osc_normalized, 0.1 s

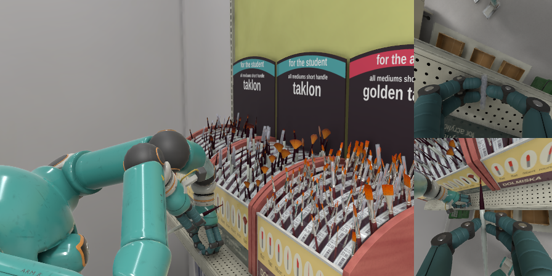R 394 115 196, 25 70 -67, 54 -68 -50, 3, tips 0 -10 145, 12 9 146, -12 10 146. L 378 391 -2, 0 -1 -100, -73 69 -1, 6, tips 0 13 128, 12 -10 130, -12 -10 130. Camera 564 -833 520, -14 98 -15, 99 14 -2

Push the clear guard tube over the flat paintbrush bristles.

[0.000, 0.000, 0.000, 0.000, 0.000, 0.000, 1.00, 0.000, 0.000, 0.000, 0.000, 0.000, 0.000, 0.000, 0.000, 0.000, 0.000, 0.000, 0.000, 0.000, 0.000, 0.000, 0.98, 0.000, 0.000, 0.000, 0.000, 0.000, 0.000, 0.000, 0.000, 0.000]
